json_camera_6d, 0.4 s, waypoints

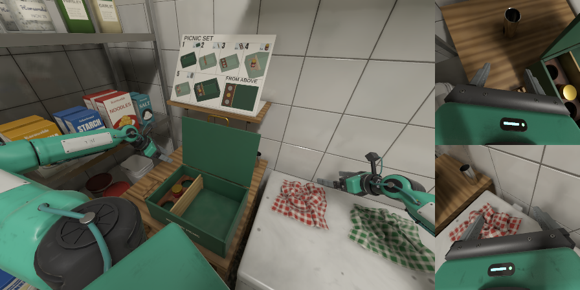R 468 133 661, -27 3 96, 94 -19 28, 110. L -244 52 782, 55 45 70, 52 48 -71, 75. Base. Head 46 34. Camera 609, 0 -82 -57
{"right": {"position": [0.468, 0.133, 0.661], "rotation": [-0.193, -0.981, -0.022, 0.942, -0.191, 0.275], "gripper": 0.110}, "left": {"position": [-0.244, 0.052, 0.782], "rotation": [0.651, -0.758, -0.030, 0.521, 0.476, -0.709], "gripper": 0.075}, "base": [0.000, 0.000, 0.000], "head": [0.799, 0.601]}

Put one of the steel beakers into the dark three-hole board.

{"right": {"position": [0.468, 0.133, 0.661], "rotation": [-0.193, -0.981, -0.022, 0.942, -0.191, 0.276], "gripper": 0.110}, "left": {"position": [-0.208, 0.028, 0.860], "rotation": [0.648, -0.761, -0.024, 0.533, 0.477, -0.699], "gripper": 0.075}, "base": [0.000, 0.000, 0.000], "head": [0.799, 0.601]}
